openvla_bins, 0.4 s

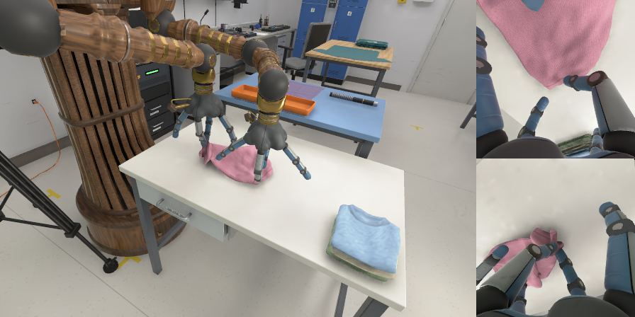R -122 -69 886, -6 82 57, 24 -54 81, 0, tips 0 -8 180, 115 0 177, 0 11 180, -116 0 177. L 76 39 794, -6 82 57, 28 -53 80, 51, tips 0 35 179, 146 0 157, 0 -35 179, -146 0 157. Base. Camera 1231, 6 -82 -57

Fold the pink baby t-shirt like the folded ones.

128 128 128 128 128 128 0 128 128 128 128 128 128 128 128 128 128 128 128 122 148 138 128 128 127 66 128 128 128 128 128 128 128 128 128 128 128 128 128 128 128
